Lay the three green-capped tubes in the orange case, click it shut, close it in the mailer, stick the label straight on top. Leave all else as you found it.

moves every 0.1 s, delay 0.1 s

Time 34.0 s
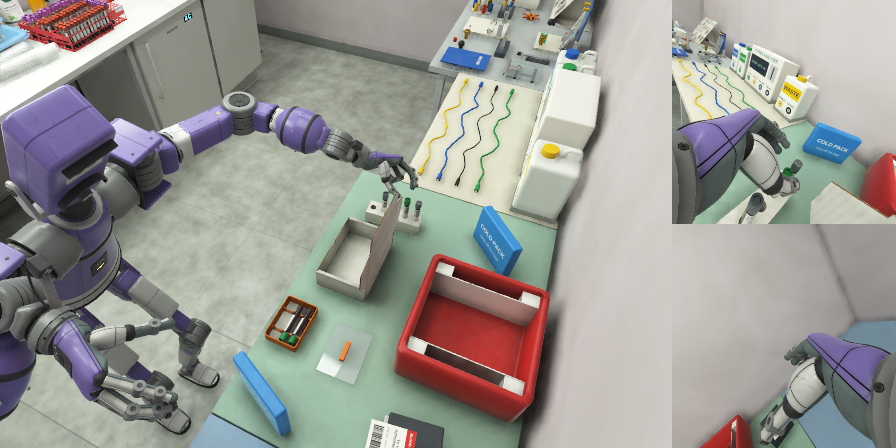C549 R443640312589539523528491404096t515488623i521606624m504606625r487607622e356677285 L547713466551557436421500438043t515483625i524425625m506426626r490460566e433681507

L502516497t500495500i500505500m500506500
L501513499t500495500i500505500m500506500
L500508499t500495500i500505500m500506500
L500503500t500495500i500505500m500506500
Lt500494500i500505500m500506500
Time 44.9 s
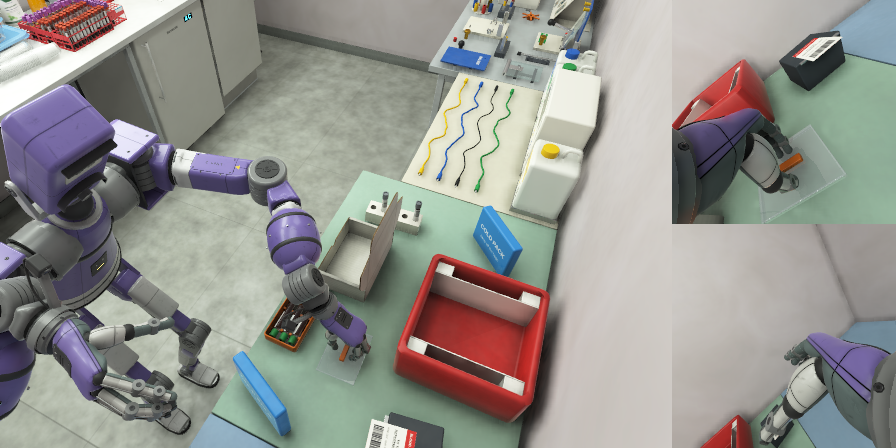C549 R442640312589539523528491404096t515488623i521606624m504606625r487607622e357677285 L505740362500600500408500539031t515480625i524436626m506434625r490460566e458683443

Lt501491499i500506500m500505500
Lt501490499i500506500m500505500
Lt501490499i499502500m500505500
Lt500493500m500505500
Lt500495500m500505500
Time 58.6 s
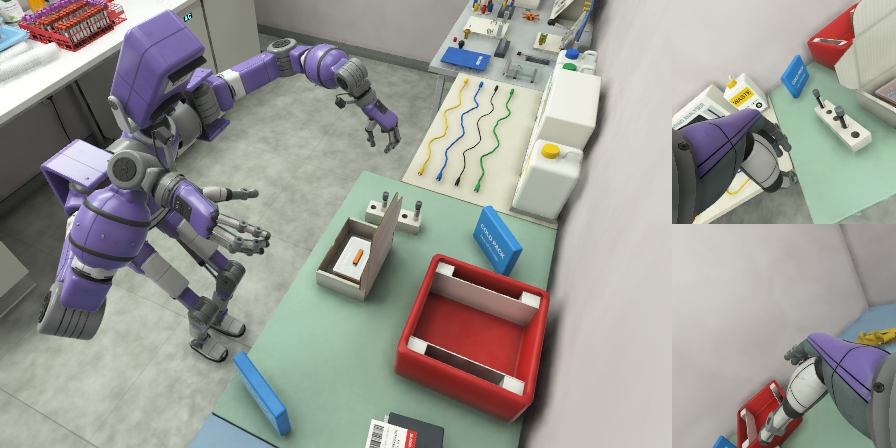C549 R465640378589539523528491404096t515488623i521606624m504606625r487607622e380677352 L532706506500600501408500540030t515476624i524431626m506431625r490460566e460673571

B498522500
B499518500
B499514500
B499510500
B499507500
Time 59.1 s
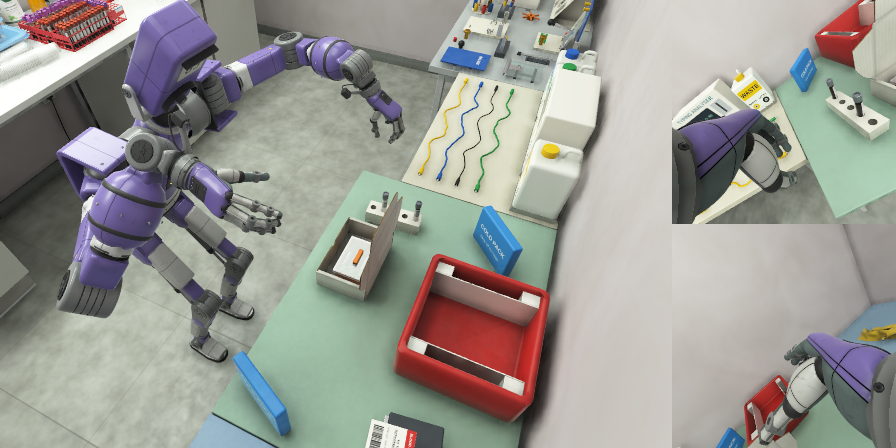C549 R469640390589539523528491404096t515488623i521606624m504606625r487607622e383677362 L536706517500600501408500540030t515476624i524431626m506431625r490460566e463673581

hold
hold
hold
hold
hold
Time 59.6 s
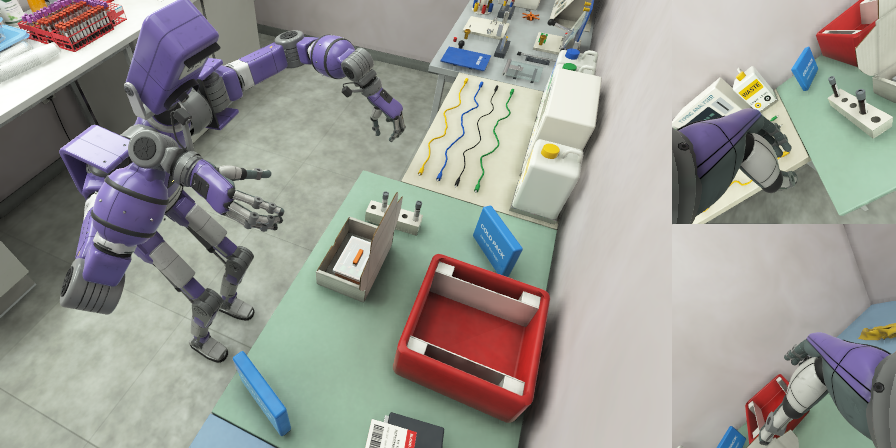C549 R470640391589539523528491404096t515488623i521606624m504606625r487607622e384677364 L536706519500600501408500540030t515476624i524431626m506431625r490460566e464673583

hold
Lt500501500i500497500m500499500
Lt500509502i500488502m500493502r500501506
Lt500522502i499475502m500480503r499500526
Lt500530499i497473499m499475502r498474550
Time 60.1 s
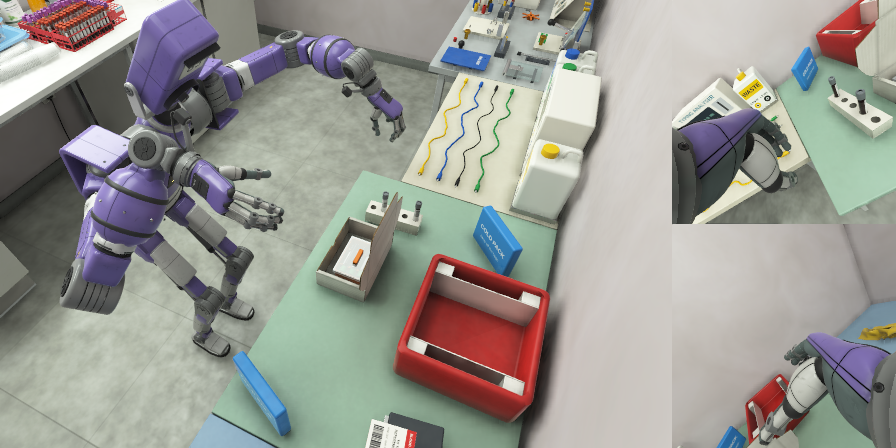C549 R470640391589539523528491404096t515488623i521606624m504606625r487607622e384677364 L536706519500600501408500540036t515478625i524426626m506429626r490461567e464673583

Lt500526497i497477496m498473499r498437547
Lm498481497r498436526
Lr500465505
Lr500486498
Lt500497501i500501500m500500499r500497499
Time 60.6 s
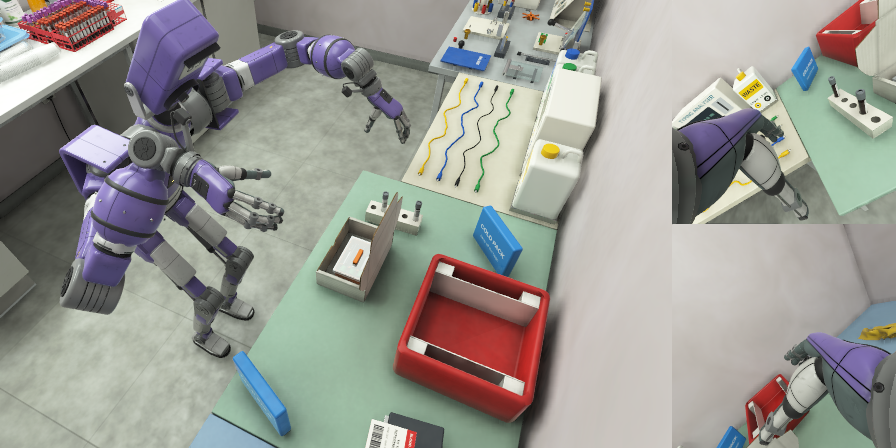C549 R470640391589539523528491404096t515488623i521606624m504606625r487607622e384677364 L536706519500600501408500540096t515512623i521395624m504395625r488399623e464673583

R505506500498498502500t500506501i500494501m500494500r500494500 L501498489499500501500t500490501i500506501m500506500r500503499
R514514500496494506500t500511501i500489501m500488500r500488500 L502495473497500501500t500489501i500511501m500512500r500511499
R523523500493490510500t500512501i500488501m500488500r500488500 L503492458496500502500t500488500i500514500m500513500r500511500
R527527500492488512500t500513500i500488500m500488500r500488500 L504491449495501502500t500489500i500512500m500513500r500512500
R528529501491487512500t500512500i500489500m500488500r500488500 L504490444494501502500t500488500i500512500m500513500r500512500
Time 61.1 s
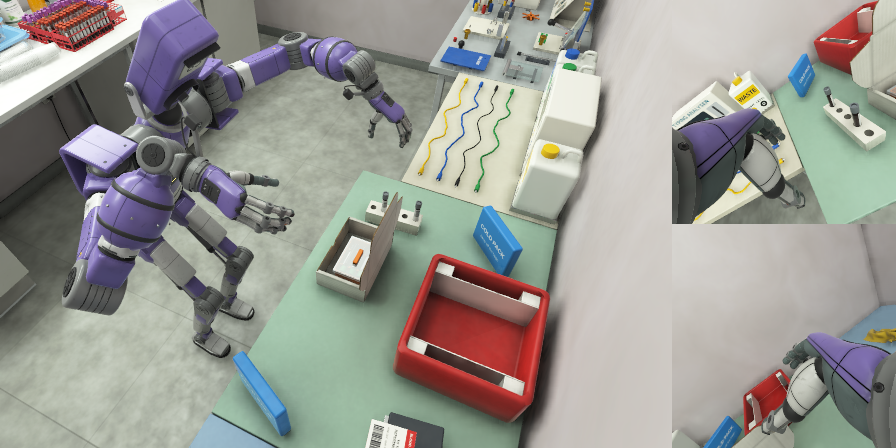C549 R474646391584547527536489407082t515498624i521595626m504596625r488596622e385679364 L537704509499600497408500540079t515500624i521406625m504405625r488406621e468672577

R529530501491487513500t500512500i500489500m500488500r500488500 L504490444493501502500t500487500i500513500m500512500r500512500e522493465
R529530501491487513500t500512500i500489500m500488500r500488500 L503490445494500503500t500488500i500512500m500512500r500512500e520491464
R529529502491487512500t500511500i500489500m500488500r500488500 L504490445494500503500t500490500i500512500m500512500r500512500e518492462
R528530502491488512500t500510500i500488500m500488500r500488500 L504491445494500502500t501491500i500512500m500512500r500512500e516496461
R529529502491488512500t500509500i500487500m500488500r500488500 L504489444493501502500t501491500i500512500m500512500r500512500e515496458
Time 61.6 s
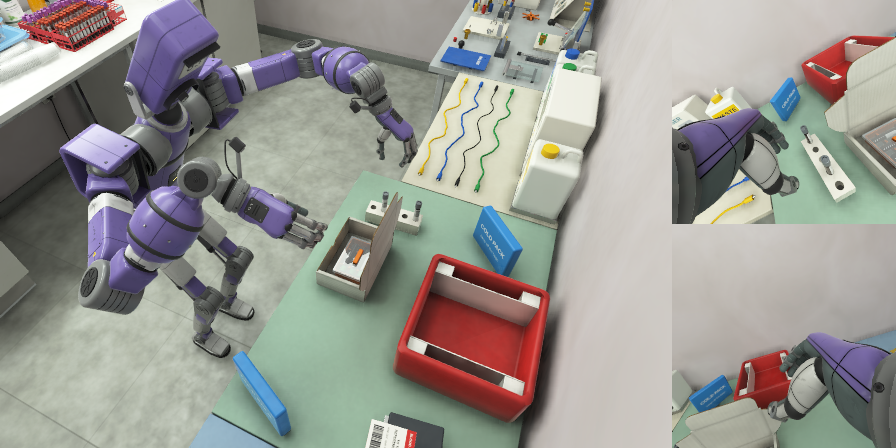C549 R487660392566567535557486419049t515515624i521579626m504579625r488579622e392681366 L538700483494599488409499541045t514483625i521424625m504423625r488423622e479668558

R529529502491488512500t500509500i500487500m500488500r500488500 L503490447494501502500t500490500i500511500m500512500r500511500e512496458
R529529502490487512500t500510500i500493500m500495500r500494500 L503490447494500502500t500490500i500505500m500505500r500505500e509495457
R529530502490487513500t500509500i500495500m500494500r500495500 L503492454495500502500t500496500i500503500m500504500r500504500e506496462
R529529502491488512500t500505498i500494498m500497499 L503494467496500501500t500496500e504498472
R529529503491488512500t502518493i499487495m500491497 L502496481t500496498i500504499e502499484
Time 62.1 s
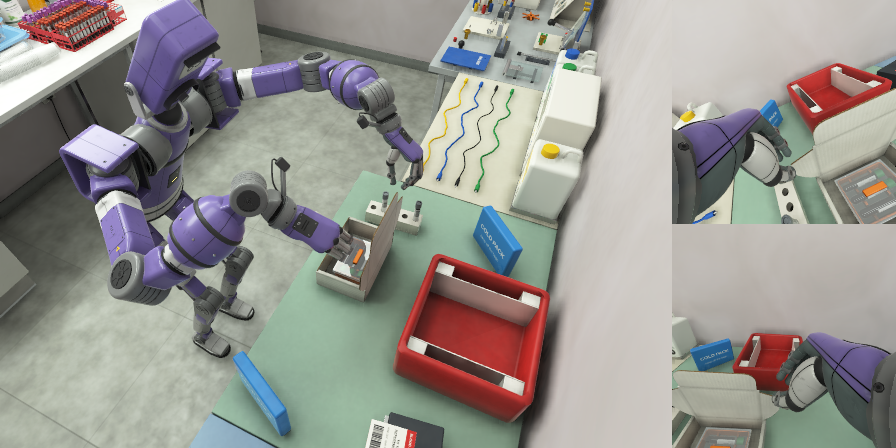C549 R503678393537587534579490439016t515531625i521561626m504563626r488562622e405681372 L540694452489597477409499542015t515468625i521439625m504438625r488438622e485666536

R527528504491488512500t500503499i500498499m500499499 L501498493t500498500i500501500e501500494
R524525503492489510500t501512497i500495499m500497499 L500499498e501500499
R518519502494492507500t501510497i500496499 Le500501501
R511511501496496504500t503521490i499489495m500494497
Rt499490504i500506502m500503502
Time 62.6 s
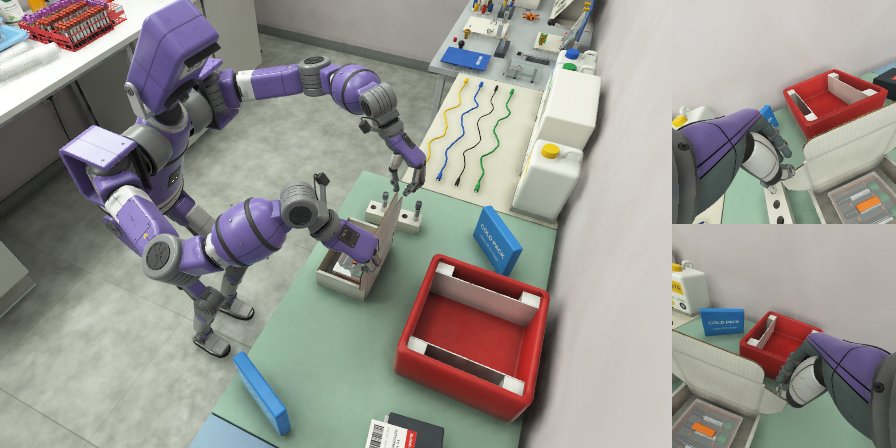C549 R515692394513596526590499457000t516544621i521554624m504556624r488560622e419679381 L540693447489596475409500542011t515466625i521441625m504440625r488440622e485666532

Rt499489504
R499500499500500500500t500489504
hold
hold
hold
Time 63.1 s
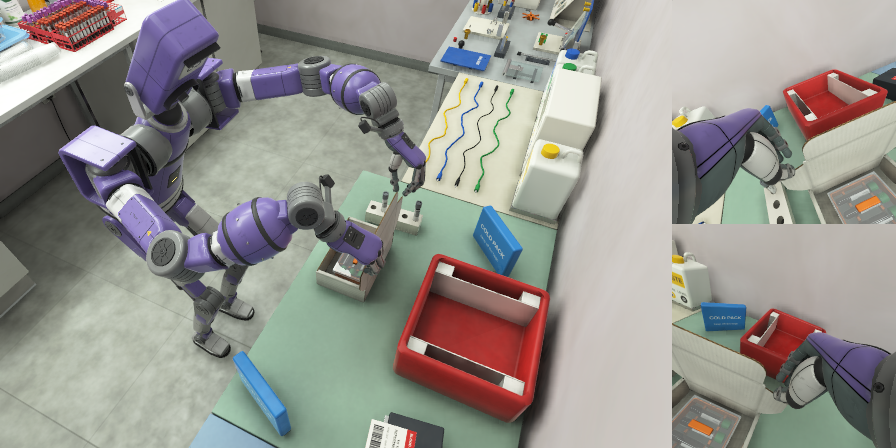C549 R516693394511596525591500458010t515534625i521559626m504559625r488560622e420678382 L540693447489596475409500542011t515466625i521441625m504440625r488440622e485666532

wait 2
R502510503 L499510497
R503519505 L498519495
R503521505 L498521495
R502517504 L498517496
R501512503500502500500 L498512497499499500500
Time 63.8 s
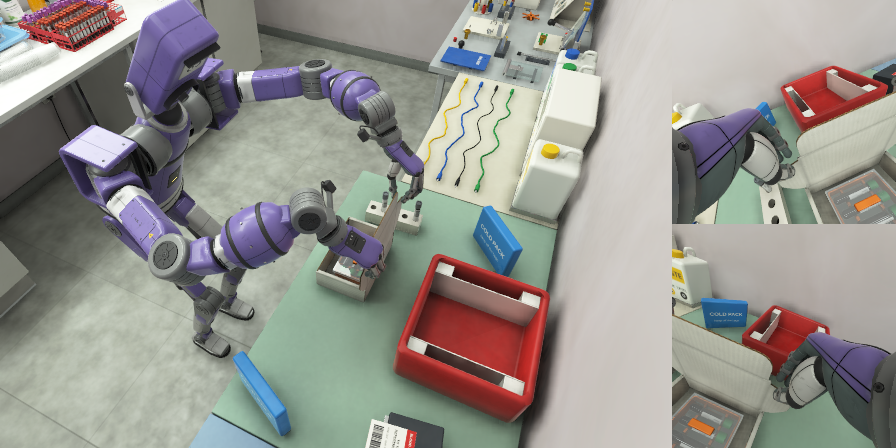C549 R517699396511596525591500458010t515534625i521559626m504559625r488560622e420681382 L540699446489596475409500542011t515466625i521441625m504440625r488440622e485669532

R500508502501505500500 L499508498500496501500
R500504501501510501500 L500504500500490502500e500496498
R499502500501515502500 L499502500501485502500e499493497
R499500500501518502500 L499500501501482502500
R499499500502519502500 L500499501501481503500
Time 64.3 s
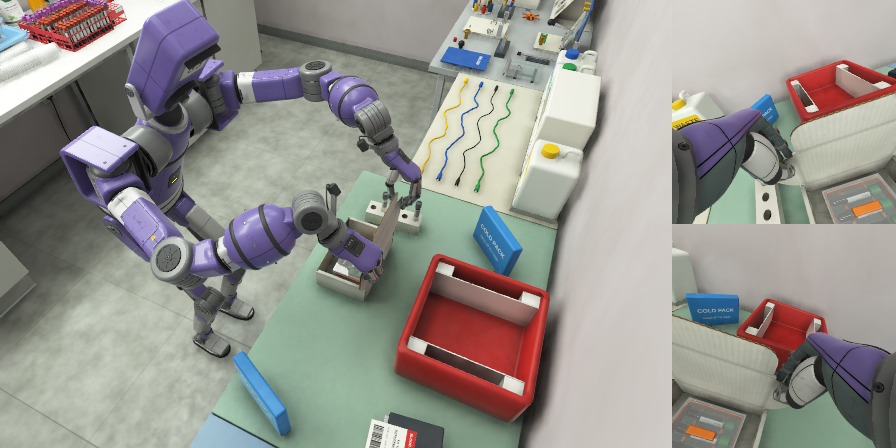C549 R517703396513596524584502446010t515534625i521559626m504559625r488560622e420683383 L539703445490596474404498530011t515466625i521441625m504440625r488440622e485669531

R499502499502518503500 L500501502501481503500
R499501499501518503500 L500501501501481503500
R499500499501519503500 L500501501501481502500
R499501500501519502500 L499501501501481503500e499493487
R499501500502519502500r500499499 L499501501501482503500
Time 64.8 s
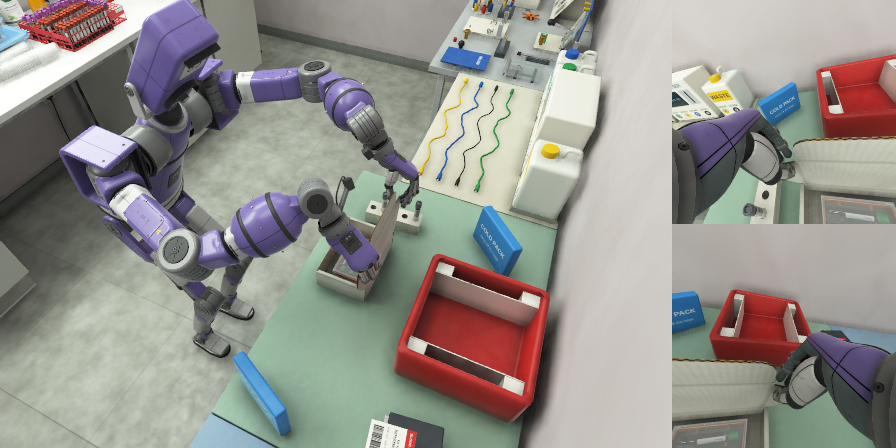C549 R516703396517596522562507422011t515533625i521559626m504559625r488561622e424681386 L539703445494596473400493496012t515467625i521441625m504440625r488439622e485667526

R498501500503519503500r500498499 L499501501501482504500t500498499
R498502501503518504500t501503499 L498502501500482505500r499502499
R498501502503518504500 L497502501500481505500t501496499
R498501502504518503500t502504499r500497499 L497502500500482505500r500503499
R498502502505518503500t502505499r500496499 L497501500500482505500t502495499r500503499
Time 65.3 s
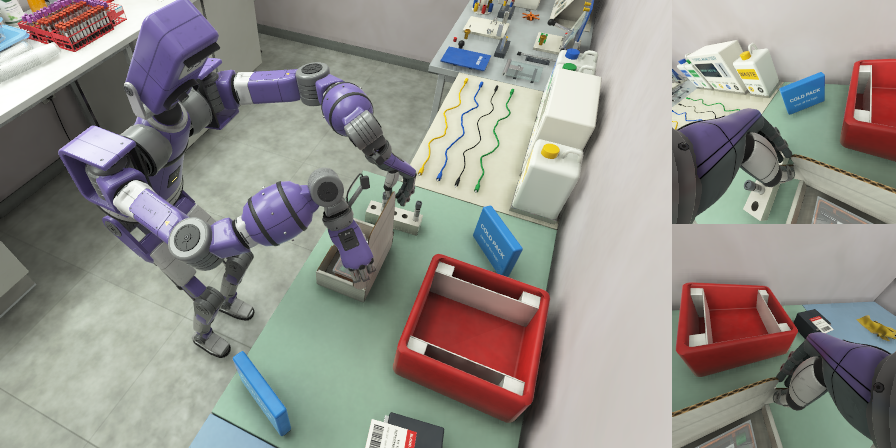C549 R516703396519596520532514406013t514531625i521559626m504559625r487562622e429678391 L538703446497596472408486463014t513469625i521441625m504440625r487438622e484664519

R498502503505518503500t503505499 L497501499499482506500t503495499
R499501503505518502500 L497502499498482506500t503494499r500504499
R499501503506518502500t503505499r500496499e507491511 L497502499497482505500e497497487
R499502503506519502500 L497502499497482505500t503495499r501504499
R499502504506518501500e505490509 L497502499497482505500
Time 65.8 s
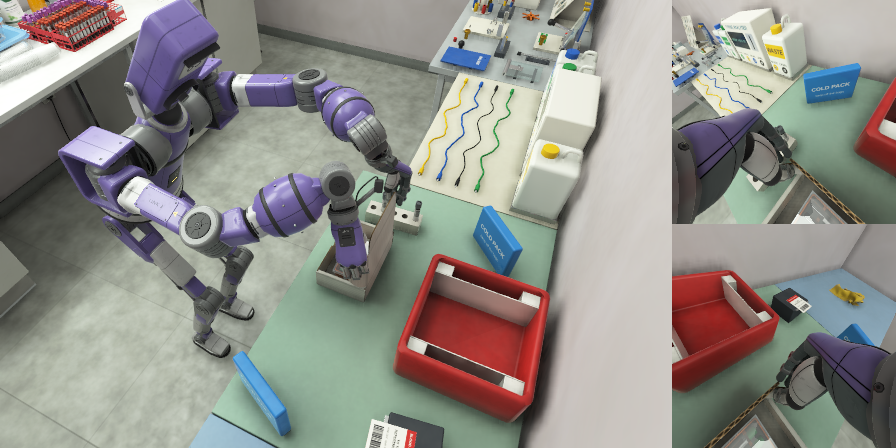C549 R515703397522595523500524403011t515533624i521559626m504559625r487561622e433675397 L537704446497595468426476437011t514466624i521441625m504440625r487439622e483664511

R499502504506518500500t502504499r501496499e504489507 L497502498496482505500
R499502503506518498500e501492503 L497502498495482504500
R499502504505518497500 L496502498494482503500t502496499r500503499
R498502505505517496500r500498499e498498498 L495503499494482501500
R497502505504516495500t500503499e498498495 L494503499494484500500t501497499
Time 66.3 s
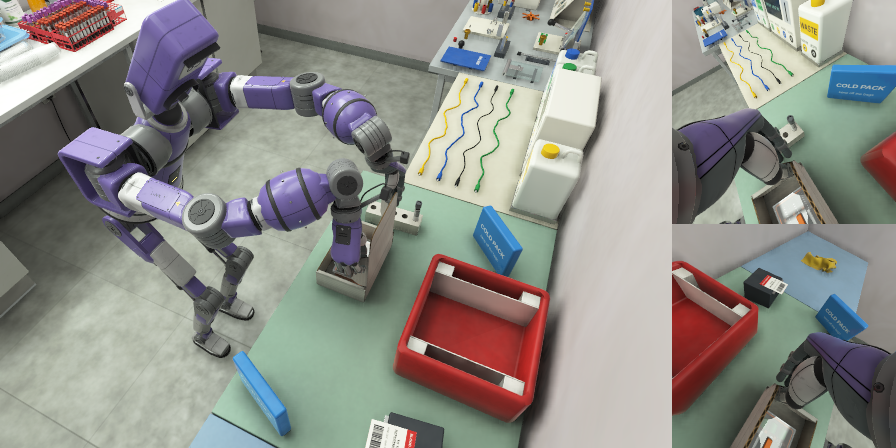C549 R514704399531592524470534411009t516535624i521559626m504559625r488559621e435671401 L535704445501592460452466419010t516465624i521441625m504440625r488440621e482664506

R497502504503513495500r500499500e496499493 L495502499494487499500
R498502503503509497500t499501500 L497501500496491499500
R500501502502505498500 L499501500498495500500t500498500r500501500
R500501500r500499500 Lt500498500
Rt499500500 Lt499498500
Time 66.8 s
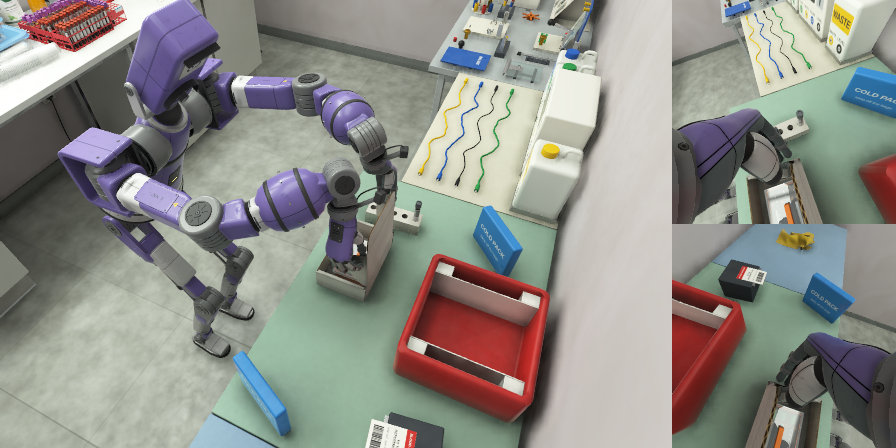C549 R513705401542588522455541421008t516536624i521559626m504559625r488559621e433671398 L533704445511588454469459414010t516465624i521441625m504440625r487441621e482665508

Rr499500500 Lt499499500r500501500
hold
Ri500496500m500497500 Li500503500m500503500r500500501
Rt500499500i500494500m500495500 Li500505500m500505500r500499500
Ri500494500m500494500r501500500 Lt500499500i500506500m500505500
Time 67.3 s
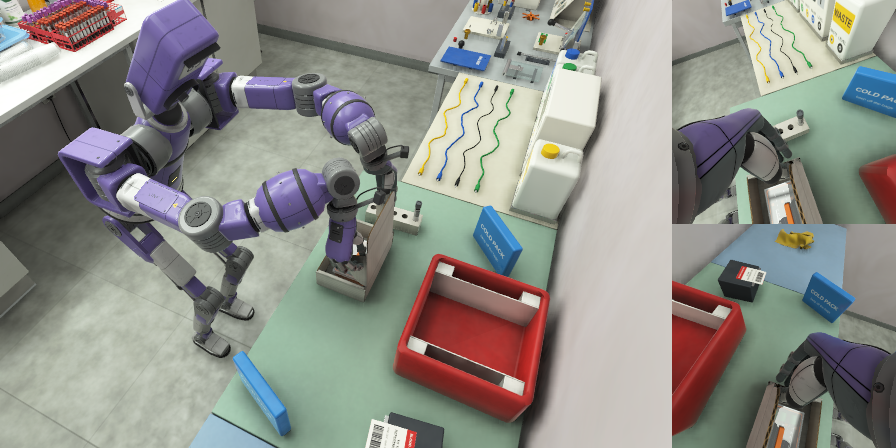C549 R513705401542588522455541421007t515535624i521558626m504558626r487559621e433671398 L533705445510588454469459414008t515465625i521442626m504442625r487440622e482665508

Rt500501500m500499499 Li500506500m500503500
Rt501507498i500497498m500498498 Lt500496499i500502499m500501499
Rt501514496i500494497m500496498r500499500 Lt501489496i500504497m500503498
Rt502516494i499493496m500494497 L500500499t502483494i499506496m500505497r500501500
Rr500498499 Lt502484494i499506497m500506497r500502500
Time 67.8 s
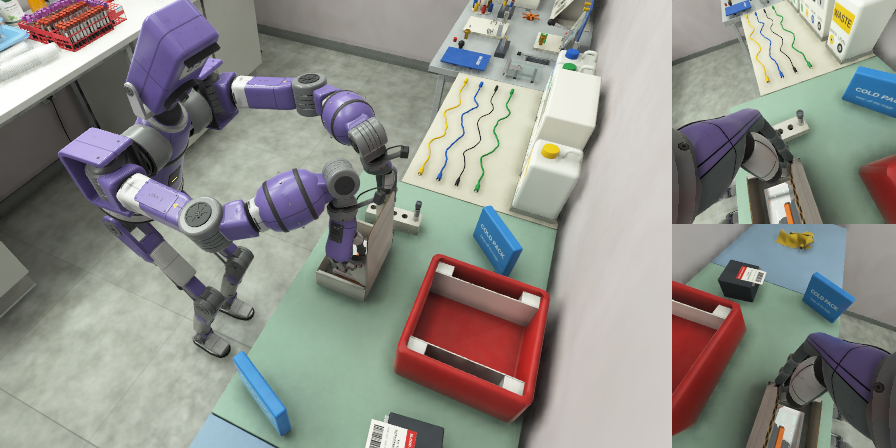C549 R513705401542588522455541421003t515537624i521552625m504557626r488560621e433671398 L533705445510588454469459414003t515464624i521448625m504443626r487439621e482665508

Rm501493497r500497499 Lm500507497
Rt502514495r500498499 Lr501503499
L500500501499499499500m501507497
R496501502498500495500i500494498e493500488 L496502502497500495500
R491503504496499491500e483501476 L491503504495501491500
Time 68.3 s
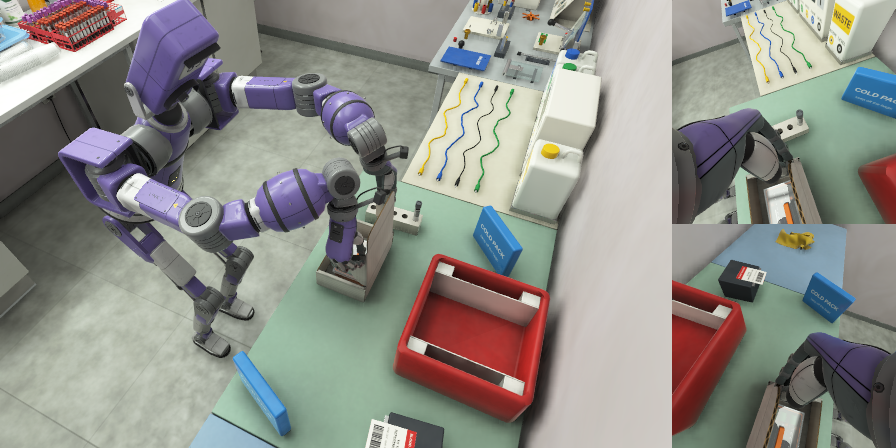C549 R513705401542588521455541420001t515538623i520552624m504557625r487558621e433671398 L533705445512588454468459414002t515462624i520449624m504443625r488441621e482665508

R487504506494498488500 L488505506494501488500
R487505506494498487500 L487506506494501487500
R487507506494499486500 L487507506494501487500
R487508506495499486500 L487508506493501487500
R487509506495499486500 L487509506493501487500e501506526
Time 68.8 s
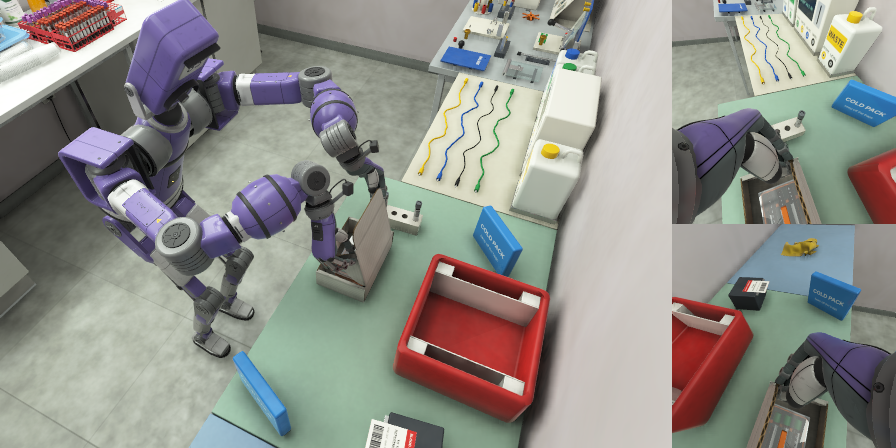C549 R508706403559580514466540415001t515538623i520551624m505556625r487558620e424674386 L528706447528580446458459419001t515462624i520449624m504443625r488441621e485669523

R488509506495499486500 L487510506493501487500e500506523
R489510506495499487500 L488510505494501487500e500518517
R489510505495499488500 L489511504494501488500i500504498r499500500e500535513
R491509505495499489500 L491510504495501490500e499540510
R492509504496499490500 L493510503495501490500e497538508
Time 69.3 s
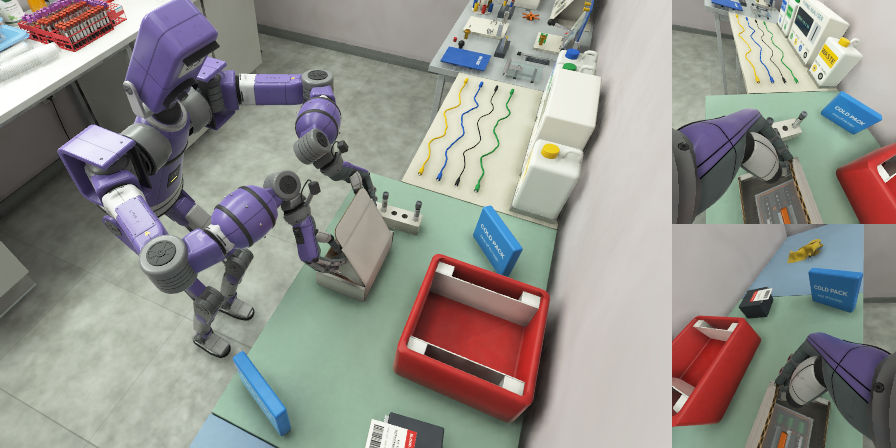C549 R502711406578563507478538410001t515538623i520552624m505556625r487558620e416680379 L522711450545563436446462425001t515462624i520448624m504443625r488441621e486677533

R493509504496498491500 L493510503496501490500e496534507
R493510504495498491500 L493510503496502490500e494532507
R494510503495498492500 L494510503497502491500e494527507
R495509503496498492500 L495510502497502492500e494522507
R495510503496498493500 L495510502498502493500e494519506
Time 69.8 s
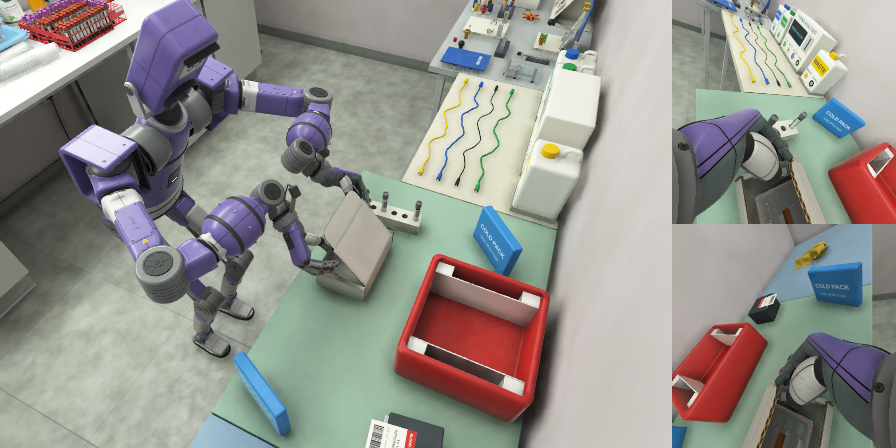C549 R499714408586551504485533407001t515538623i520552624m505556625r487558620e412685376 L518714451552551432439467428001t515462623i521448624m504443625r487441621e484694538

R496509503496498494500 L495510501498502493500e494517506
R496509503496498495500 L496509501499502493500e495514505
R496508502496498496500 L497509501499502494500e496512505
R498505502 L498505500e497508503
Le499503501
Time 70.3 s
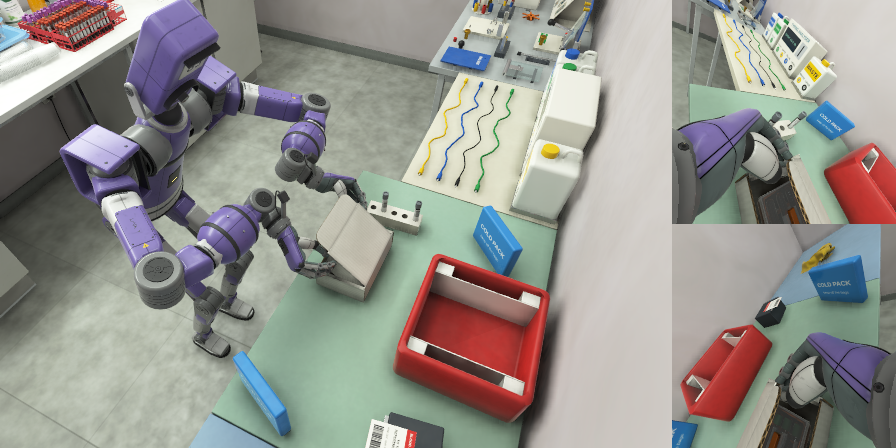C549 R496718409591541504492526404001t515538623i520552625m505556625r488557620e410689375 L516718453556541428432474432001t515461623i521447624m504443625r487441621e481702541

L501501499500500500500
Lm500507496
hold
R501501500500499500500t501511496i500495498m500495497
R501501500499498500500t500504499i500498499m500498499
R501500500497498500500t500499500i500501500m500501500r500501500
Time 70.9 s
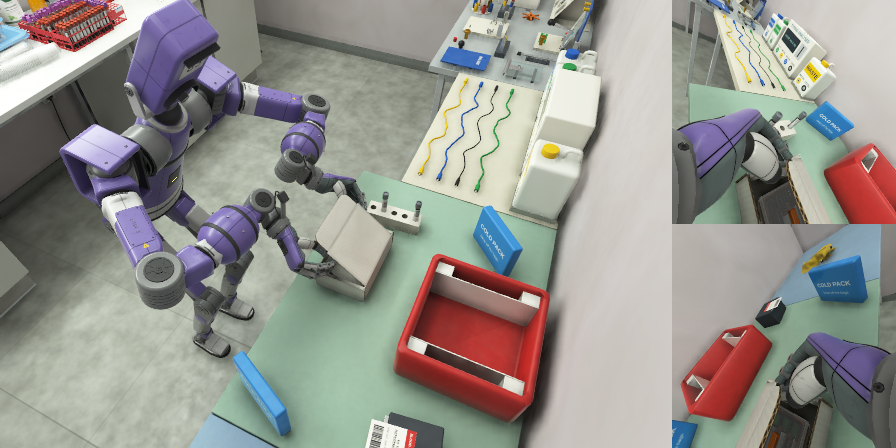C549 R496718409591541503492526404001t515538623i520552625m505556625r488557620e409689375 L516718453557541428432474431001t515461623i521447624m504443625r487441621e481703541

R501500500496498500500t500499500i500501500m500502500r500502500
R501500500496498500500t500498500i500502500m500502500r500503500e501495500
R501500500496498500500t500498500i500502500m500503500r500503500e502490500
R502500500496498499500t500497500i500503500m500503500e503488500
R501500500497498500500t500499500r500499500e503489501
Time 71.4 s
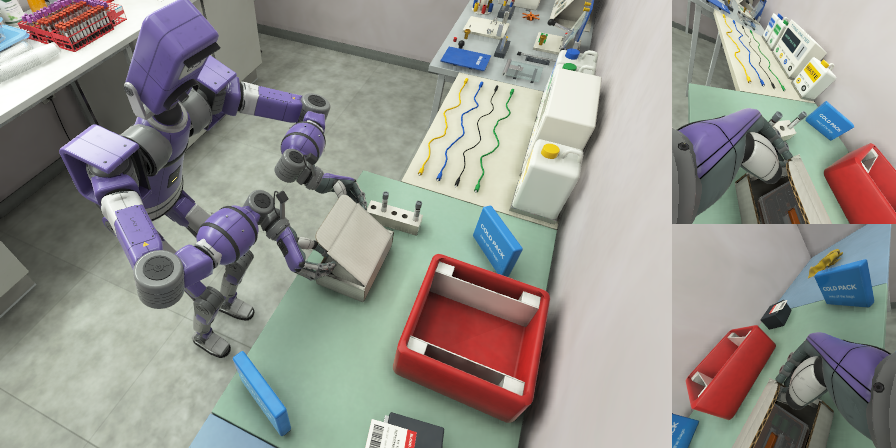C549 R496718409591541504495520402006t515536624i521555625m505558625r488560620e410687375 L516718453557541428432474431001t515461623i521447624m504443625r487441621e481703541

R500499500497499500500e502488499 Lt501486495i500504499
R494496500t500501500
R488495500i500499500
R486494500t500499500i500502500m500501500r500501501
R487494498i500503500
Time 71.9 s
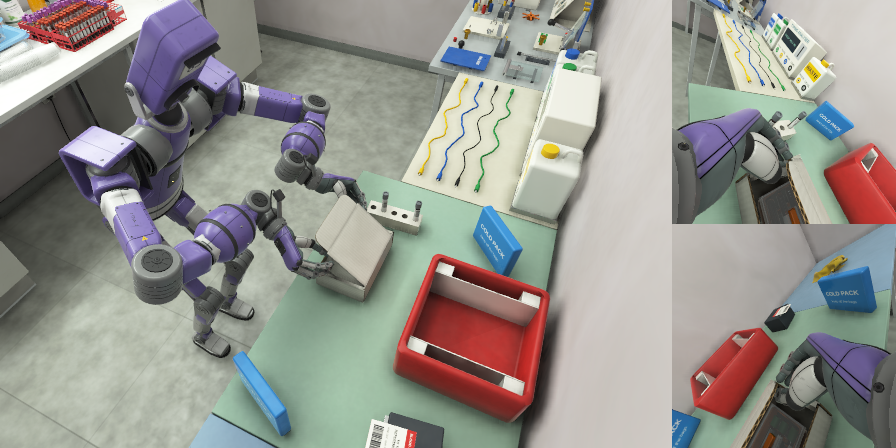C549 R494717409591541504497515401010t515535624i521558625m505561625r488559620e410683374 L516718452556541428432474432001t515461623i521447624m504444625r487441621e481703541

R487493491501499503500r500501501
R488491484503498507500r500501500
R492487487505497512500t500499500r500501500
R496483495506495516500t500499501i500501501r500501500
R499482501506494519500
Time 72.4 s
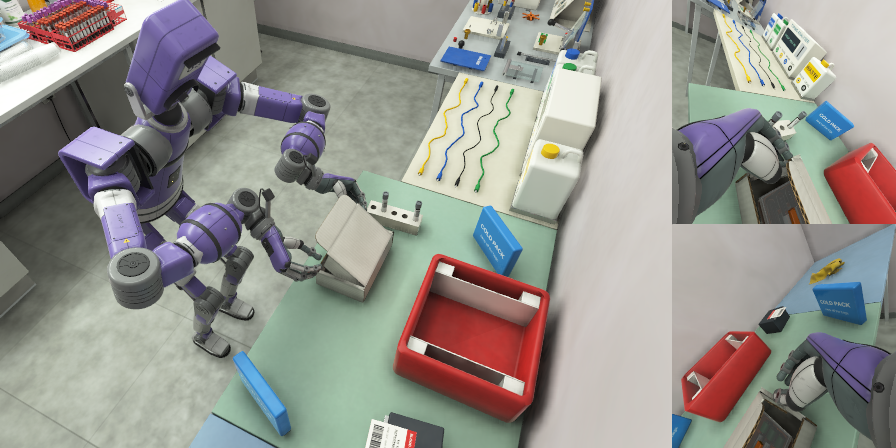C549 R488714405588547507498518402012t515533624i521560625m504562625r488561621e401678370 L516718452556541428432474432001t515461623i521447624m504444625r487441621e481703541

R499483501506494519500
R500482501507494519500
R500482500507494518500
R500482501507494518500e503480505
R500484501507494518500
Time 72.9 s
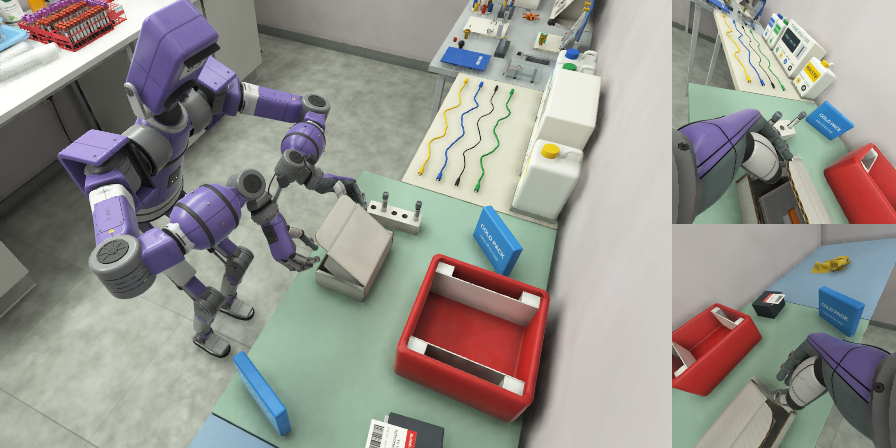C549 R486705406567571522500529404014t515532625i521561626m504562625r487561621e400668370 L516718452556541428432474432001t515461623i521447624m504444625r487441621e481703541

R502485505507494519500
R505488510507494518500
R509493517507494518500
R512496523507494518500
R514498526506494518500
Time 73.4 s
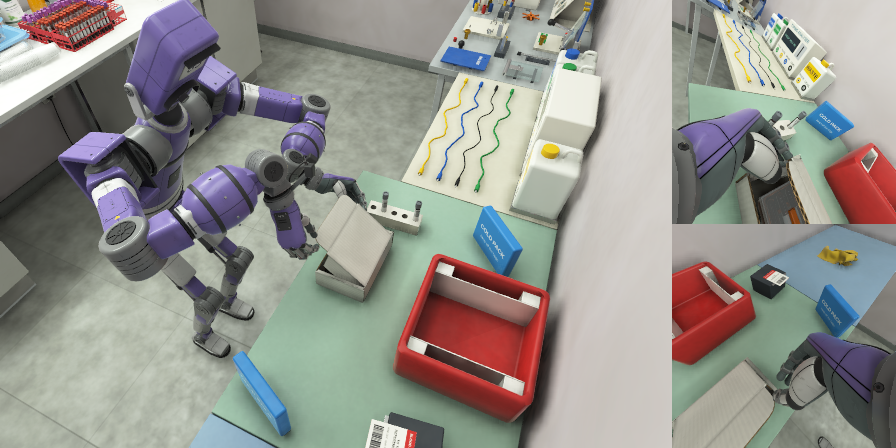C549 R486698411535585539498542409014t515532625i521561626m504562625r487561621e408661375 L516718452556541428432474431001t515461623i521447624m504444625r487441621e481703541

R515498526506494517500
R516499527506494518500e532488535
R515500527507495518500e531485539
R514499525506495516500e528487540
R511501522505496514500e525494538
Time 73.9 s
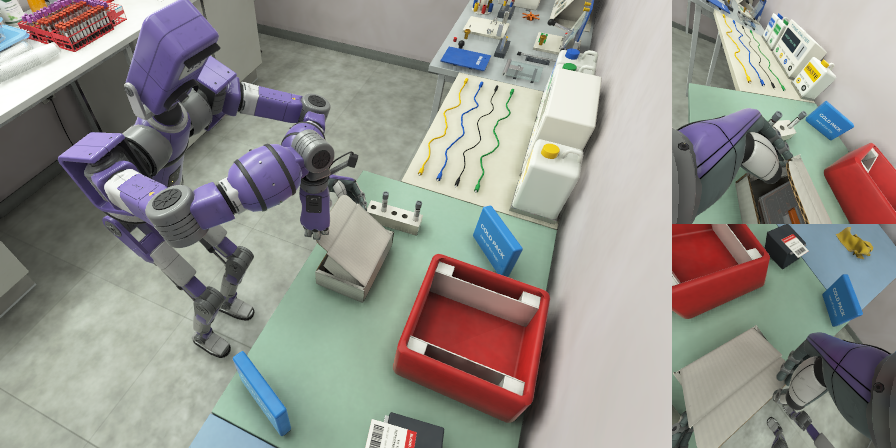C549 R493697425502586551492551414014t515532625i521561626m504562625r487561621e426655392 L516718452556541428432474431001t515461623i521447624m504444625r487441621e481703541

R505507516503497509500e514499523
R498512508e502499504
R496510502e497498496
hold
hold
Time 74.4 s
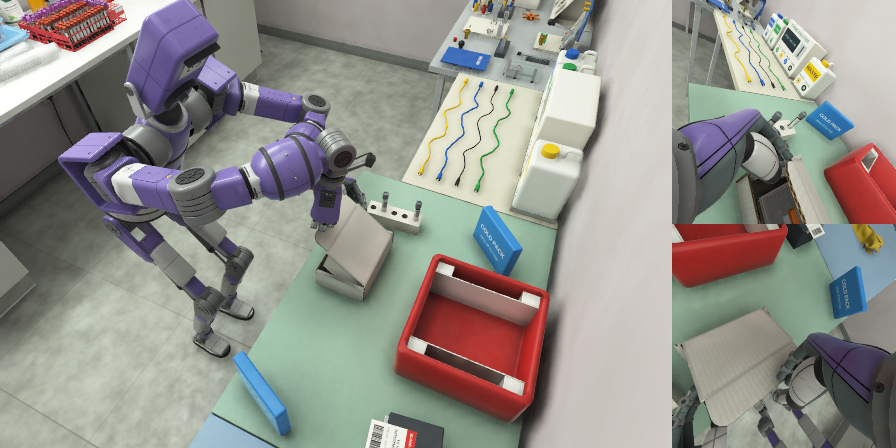C549 R494700432488583555489554417014t515532625i521561626m505561625r487561621e432654402 L516718452556541428432474431001t515461623i521447624m504444624r487441621e481703541

hold
Rm499500501
Lt500489496i500503499m500506497
L500500500501501499500t500496499i500501500m500502499
Rm500501500 L500500500502502498500t500501500i500499500m500499500r500499500e498505501
L500500499502502497500t500501500i500499500m500498500r500498500
L501500499502502497500t500502500i500498500m500497500r500497500e497508501
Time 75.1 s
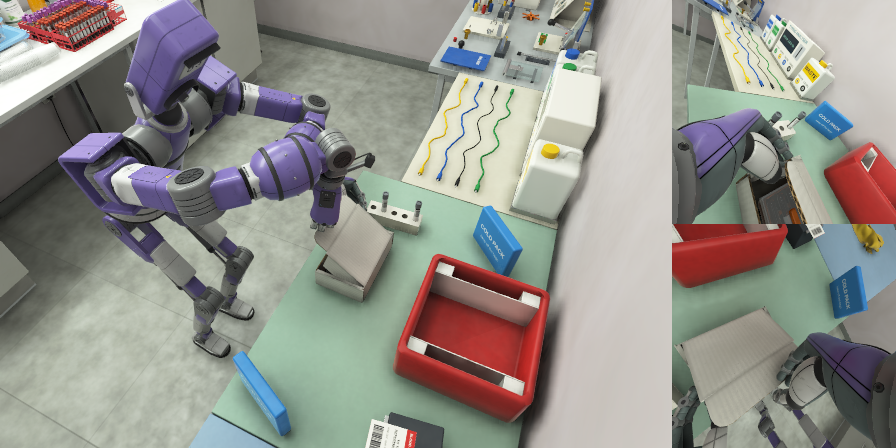C549 R494700432488583555489554417014t515532625i521561626m504561626r487561621e431654402 L516718452556541428431475432002t515462624i521447625m504444624r487441621e480703541

Rm500501500 L501499499502502496500t500502500i500497500m500497500r500497500
L500499499502502496500t500506500i500492500m500494500r500494500e496508501
L500500500502502497500t500511500i500486500m500489500r500489501
Rm500501500 L499500501502502498500t500514501i500484501m500486501r500487501e496508501
L497497505i500488501r500491500e495510505
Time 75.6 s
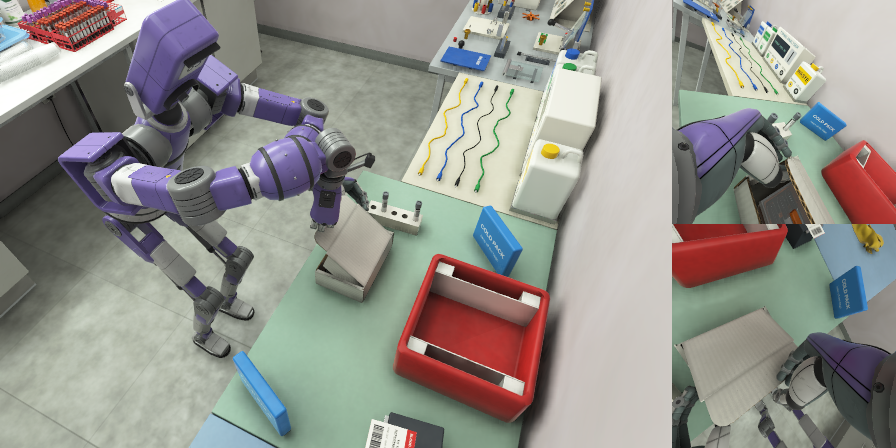C549 R494700432488583555489554417014t515532625i521561626m504561625r487561621e431653402 L516718452556541428428482433013t515467624i521441624m504438624r487435621e479707541

L493494509501501499500t500506500r500497500e494511508
L493494511t500503500e494508510
L494495512500501500500e494507511
L502496519e491508519
L510497526500501500500e488508528
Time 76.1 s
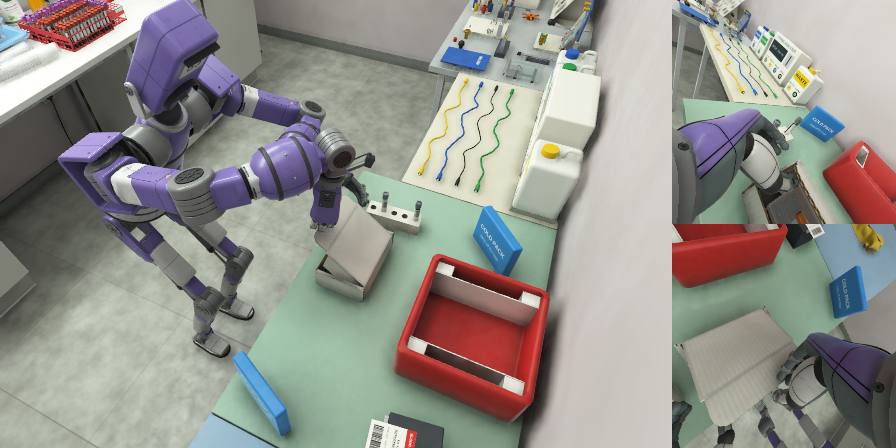C549 R494700432488583555489554417014t515532625i521561626m504562625r487561621e431653401 L513716456555541427426485435040t515480625i521426625m504426625r487425622e476711545

L516493518501506500500e492498528
L518488505503512500500
L518484493504516500500
L516483486504518501500
L514486479504519501500
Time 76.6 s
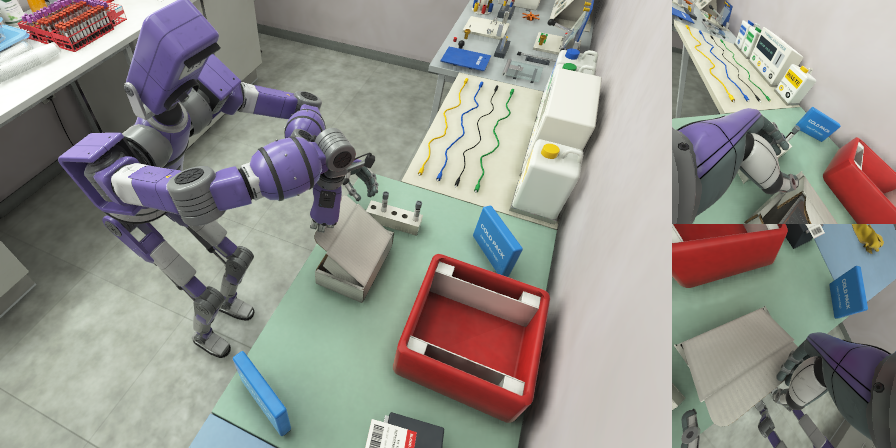C549 R494700432488583555489554417014t515532625i521561626m504562625r487561621e431654401 L520712462544544422417487446040t515481625i521426625m504426625r487425622e473709557

L512491475504518500500
L510498470504518500500
L509503466504518501500e509491484
Rm500500501 L508505464504519501500
L508504465504518500500
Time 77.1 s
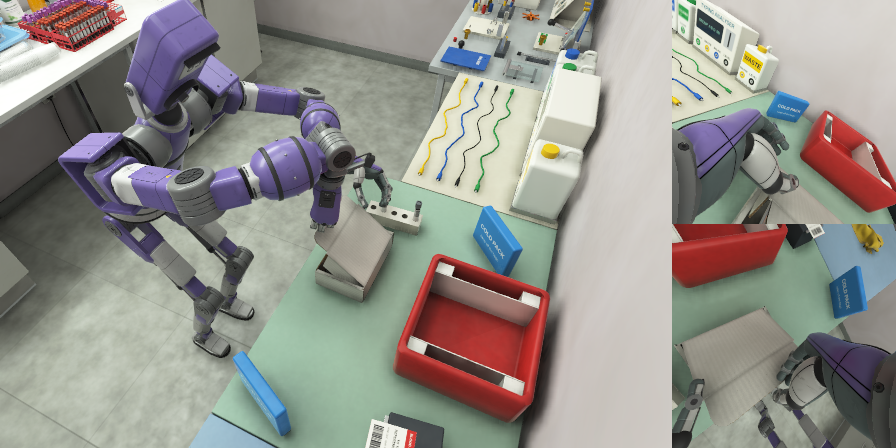C549 R494700432488583555489554417014t515532625i521561626m504562625r487561621e431653402 L525708448516550415404488475040t515481625i521426625m504426625r487425622e477703553

L507505464504518500500
L507506462504518500500
Rm500500499 L503509461504518500500
L498513458504517501500
L490518457504515501500e505496463
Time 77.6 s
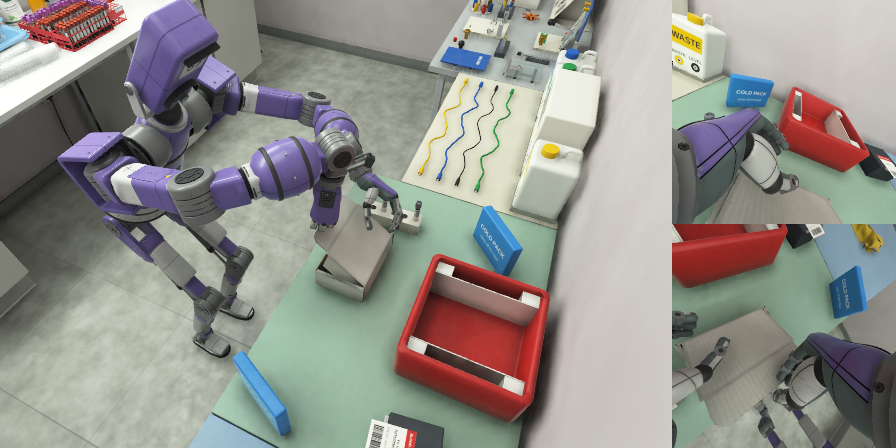C549 R494700432488583555489554417014t515532625i521561626m504561626r487561621e431653401 L527711429488556418401489506040t515481625i521426625m504426625r487425622e482699539

L484523459503513500500e502500466
L485526470502509500500
L490526482502505500500
L494523494501501501500
L496518499
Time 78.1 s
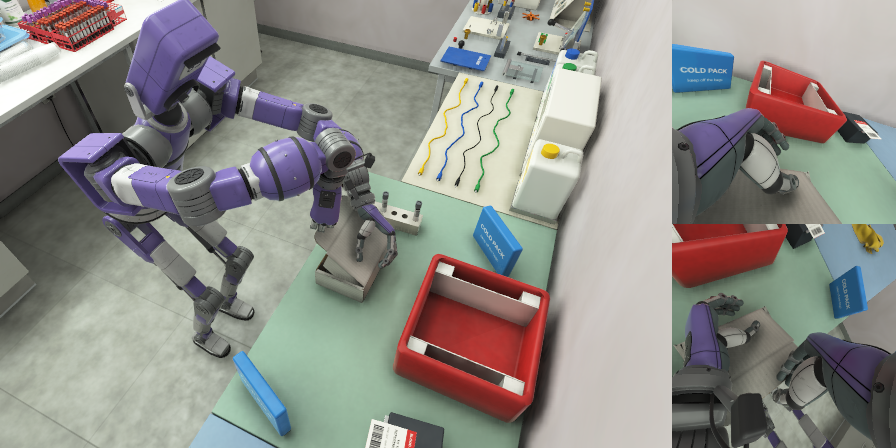C549 R494700432488583555489554417014t515532625i521561626m504561625r487561621e431654402 L521723412472560425404487525040t516480625i521426625m504426625r487425622e482701524

L496514501501499501500t496503500
R500501500 Lt494503500
R496506501498500496500 Lt492504500
R491511503496501490500 Lt491504500
R488513505494501487500 Lt490505500
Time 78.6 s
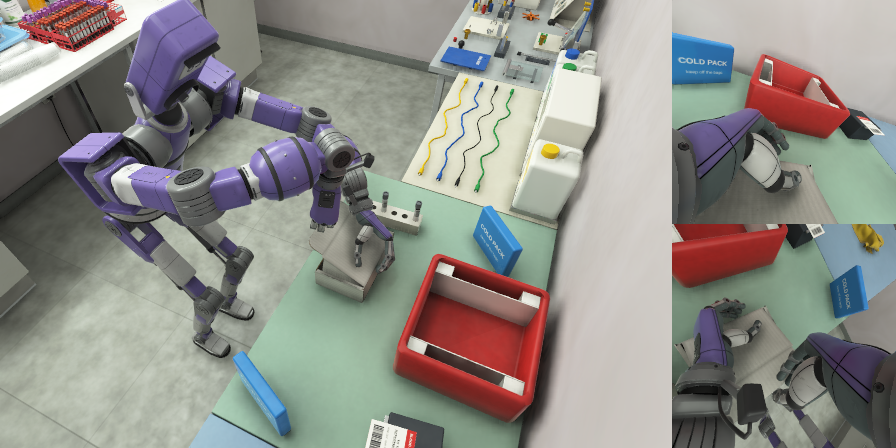C549 R493701433490583554490553416014t515532625i521561626m504561625r487561621e431654400 L520726412472559425404486525038t520478624i521426625m504426625r487425622e482703524

R487515506493501486500 Lt490505500
R488518506493501485500 Lt490505500
R487522506493500485500
R488523506493500486500 Lt489506500
R489524506493500486500
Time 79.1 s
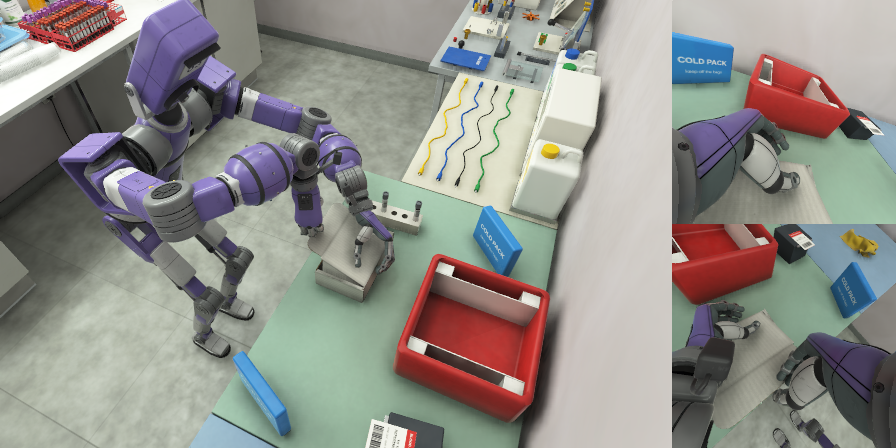C549 R488710435513589544502544410014t515532625i521561626m504561625r487561621e423653390 L520726412472559425404486525039t517479624i521426625m504426625r487425622e482703524

R490525505494500486500
R491524504494500486500m500501501e498504496
R493523503494500487500e502503501
R494522503493500487500e505507502 Lt497502500
R496519502494500488500e506508503 Lt500501500
